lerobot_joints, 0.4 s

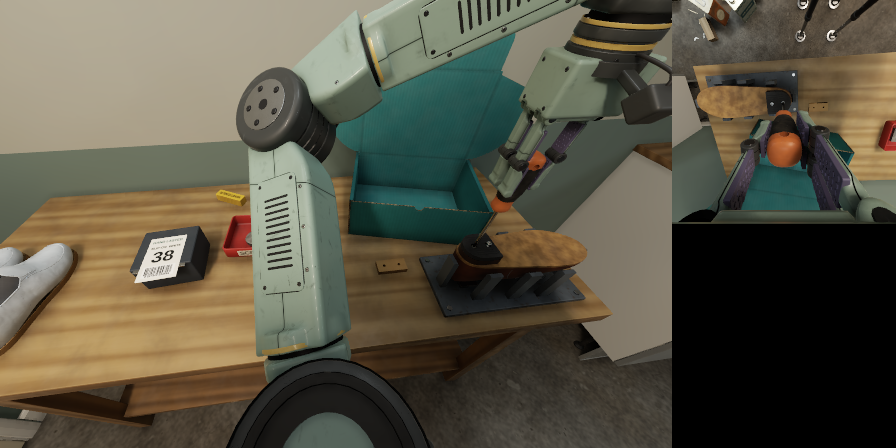R joints -11 117 56 97 57 116 79, 503 -284 299, 3 -2 -100, 1 100 -2, 31. Torso joints 619. Base. Head -4 46. Camera 236 -5 499, 69 -5 -72, -7 -100 0
{"j1.pos": -11.4, "j2.pos": 116.9, "j3.pos": 55.6, "j4.pos": 97.3, "j5.pos": 57.0, "j6.pos": 115.5, "j7.pos": 78.7, "grip.pos": 26, "t1.pos": 618.6, "forward.pos": 0.0, "left.pos": 0.0, "turn_left.pos": 0.0, "pan.pos": -3.9, "tilt.pos": 46.1}

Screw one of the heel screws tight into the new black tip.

{"j1.pos": -11.4, "j2.pos": 116.1, "j3.pos": 55.4, "j4.pos": 97.5, "j5.pos": 57.6, "j6.pos": 115.7, "j7.pos": 133.6, "grip.pos": 18, "t1.pos": 617.5, "forward.pos": -0.1, "left.pos": 0.1, "turn_left.pos": 0.0, "pan.pos": -4.0, "tilt.pos": 46.0}
